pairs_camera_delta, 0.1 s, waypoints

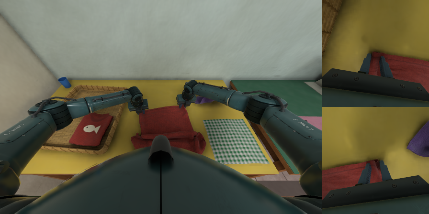R 151 -6 754, -4 47 88, 99 -11 10, 26. L -132 34 721, -2 47 88, 98 -15 10, 26. Base. Head 0 50. Camera 589, 0 -64 -77

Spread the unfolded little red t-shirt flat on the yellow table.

R: position x=+1 y=+2 z=+3 rotation rx=-0.1 ry=+0.2 rz=-0.1 grip=-3 | L: position x=-1 y=+3 z=+3 rotation rx=-0.3 ry=-0.2 rz=+0.1 grip=-1 | base forward=+0 left=+0 turn_left=+0.0 | head pan=+0.0 tilt=-0.2
